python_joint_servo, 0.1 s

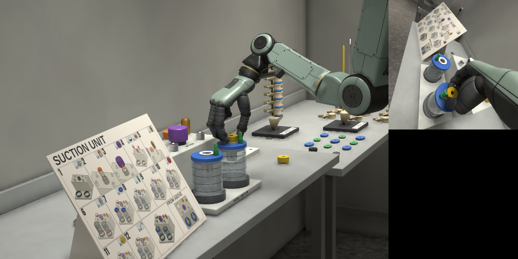R joints 29 6 106 36 -98 -63, 510 -99 160, 1 1 -100, 73 68 1, 25, tips 21 33 148, 31 77 150, 8 77 149, -13 52 67. Torso joints 779. Base. Camera -27 1564 568, 35 -91 -22, -93 -35 -4
arm.servo_j([0.514, 0.099, 1.859, 0.634, -1.707, -1.096])
arm.gripper.move(0.025)
arm.move_thumb(0.021, 0.033, 0.148)
arm.move_index(0.031, 0.077, 0.150)
arm.move_middle(0.008, 0.077, 0.149)
arm.move_ring(-0.013, 0.052, 0.067)
torso.move(0.779)
base.move(0.000, 0.000, 0.000)

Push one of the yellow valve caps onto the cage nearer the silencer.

arm.servo_j([0.511, 0.093, 1.814, 0.621, -1.675, -1.118])
arm.gripper.move(0.010)
arm.move_thumb(0.024, 0.074, 0.131)
arm.move_index(0.028, 0.056, 0.142)
arm.move_middle(0.007, 0.058, 0.141)
torso.move(0.778)
base.move(0.000, 0.000, -0.001)
